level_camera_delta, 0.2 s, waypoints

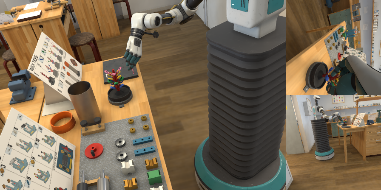R -179 669 1122, -60 79 -11, 22 3 -97, 12, tips 15 28 125, 16 66 126, 7 43 70, -10 41 63, -21 38 57. Base. Camera 1657, -10 60 79, 99 16 0

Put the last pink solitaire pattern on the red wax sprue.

R499531550505501475501t500500500i500499499m499500502r500500502l500500502
